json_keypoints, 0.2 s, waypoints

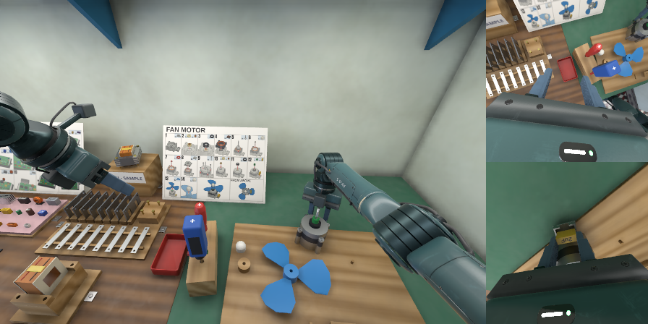R 604 -222 52, -15 1 -99, -49 -87 7, 35. L 446 288 311, 44 -25 -86, -50 -86 0, 56. Base. Camera 119 5 585, 84 4 -54, 5 -100 0
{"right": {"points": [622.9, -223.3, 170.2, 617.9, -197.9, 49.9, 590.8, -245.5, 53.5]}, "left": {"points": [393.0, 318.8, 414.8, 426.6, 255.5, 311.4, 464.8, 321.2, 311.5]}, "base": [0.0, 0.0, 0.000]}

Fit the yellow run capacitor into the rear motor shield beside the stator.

{"right": {"points": [626.7, -222.4, 169.3, 619.6, -200.4, 49.0, 595.5, -242.9, 52.6]}, "left": {"points": [393.0, 318.7, 415.0, 426.5, 255.3, 311.6, 464.8, 321.1, 311.6]}, "base": [0.0, 0.1, 0.000]}
